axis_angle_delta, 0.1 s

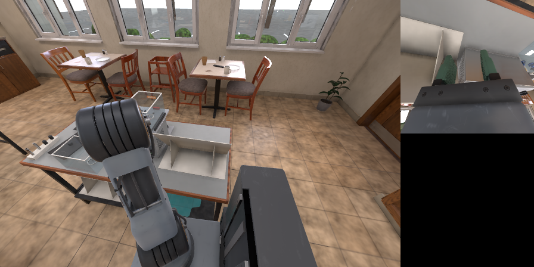R 273 -345 953, 6 -15 -99, 93 38 0, 50. Base. Head -83 43. Camera -51 84 1529, 9 -73 -68, -99 -12 0

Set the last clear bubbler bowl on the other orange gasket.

position: 0.1 0.0 0.0; rotation: 0.35 0.94 0.02 0.1
base: 1.4 0.0 -0.2
